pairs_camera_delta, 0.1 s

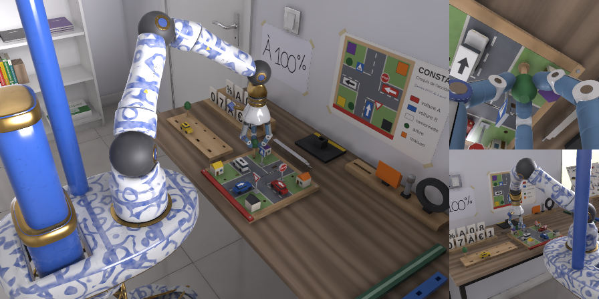R 101 -23 1341, 0 82 57, 84 -31 45, 20, tips 0 -18 146, 16 9 146, -15 9 146. Base. Camera 827, 0 -82 -57

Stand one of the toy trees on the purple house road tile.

position x=+0 y=+4 z=+2 grip=-15 thumb thumb_x=+0 thumb_y=+11 thumb_z=-5 index index_x=-15 index_y=-9 index_z=-8 middle middle_x=+15 middle_y=-8 middle_z=-8 | base forward=+0 left=+0 turn_left=+0.0
